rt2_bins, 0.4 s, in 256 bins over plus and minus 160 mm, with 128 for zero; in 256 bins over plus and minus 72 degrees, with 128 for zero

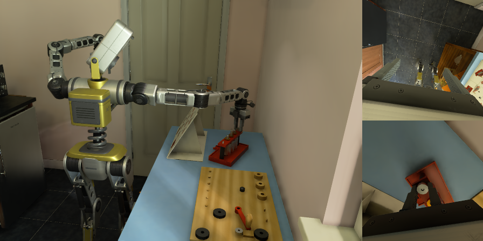R 270 -735 989, 0 0 -100, -65 -76 0, 27. L 497 180 1227, 0 0 -100, 0 -100 0, 110. Base. Camera -1362 -620 1626, 93 13 -35, 14 -99 3

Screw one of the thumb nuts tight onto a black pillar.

0 128 129 129 128 128 59 210 128 128 128 128 128 128 0 128 128 128
